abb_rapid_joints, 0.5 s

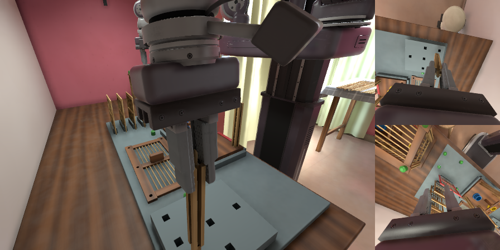R joints 36 23 31 95 0 31 -81, 370 -410 1047, 0 0 -100, -71 70 0, 34. L joints 10 62 1 72 -9 44 -93, 567 301 1000, 0 11 -99, 100 1 0, 17. Torso joints 851. Base. Camera 650 434 1137, -45 -79 -43, -86 51 -3
T_ROB_R: MoveAbsJ [35.8,22.9,31.1,95.2,0.3,30.6,-81.5], vmax, fine, tool0;
T_ROB_R: g_MoveTo 34.2;
T_ROB_L: MoveAbsJ [9.7,61.9,0.9,72.4,-9.3,44.2,-92.8], vmax, fine, tool0;
T_ROB_L: g_MoveTo 17.5;
Set_torso [851.1];
Set_base [0.0,0.0,0.0];

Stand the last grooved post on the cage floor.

T_ROB_L: MoveAbsJ [1.8,49.7,6.7,89.2,-2.7,39.5,-89.3], vmax, fine, tool0;
T_ROB_L: g_MoveTo 0.5;
Set_base [0.0,0.1,0.0];
